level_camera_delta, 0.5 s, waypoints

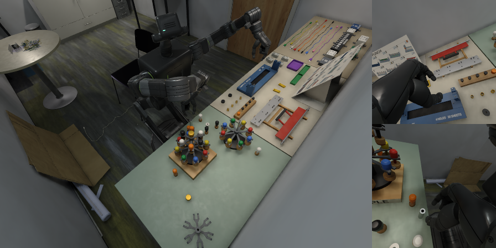R -27 822 700, 9 94 -33, -96 0 -27, 18, tips 15 24 125, 15 69 126, 6 44 74, -10 40 66, -21 39 59. L 391 634 956, -12 98 -17, -81 0 58, 19, tips 15 -23 125, 15 -71 126, 6 -43 74, -10 -41 66, -21 -39 60. Base. Camera 913, -5 80 60, 100 6 0

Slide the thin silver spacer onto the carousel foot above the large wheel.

R504549483500500500491t500507500i500491500m500500500r500500500l500500500 L500500500500500500501t500500500i500500500m500500500r500500500l500500500 B500500500
